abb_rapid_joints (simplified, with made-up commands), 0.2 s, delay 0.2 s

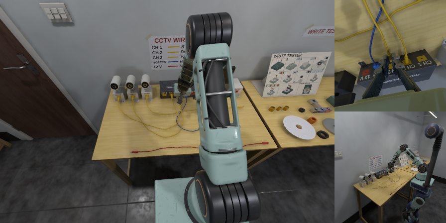R joints -3 49 -4 102 31 5 -28, 645 -1 56, 43 0 -90, 2 100 1, 11. Torso joints 409. Base. Camera -5 130 739, 62 -4 -79, -7 -100 0
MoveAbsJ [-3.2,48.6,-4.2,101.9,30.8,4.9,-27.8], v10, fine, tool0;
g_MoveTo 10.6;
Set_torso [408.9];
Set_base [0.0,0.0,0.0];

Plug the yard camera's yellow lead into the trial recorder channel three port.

MoveAbsJ [-2.6,49.1,-4.2,99.9,30.1,6.4,-28.5], v50, fine, tool0;
g_MoveTo 0.0;
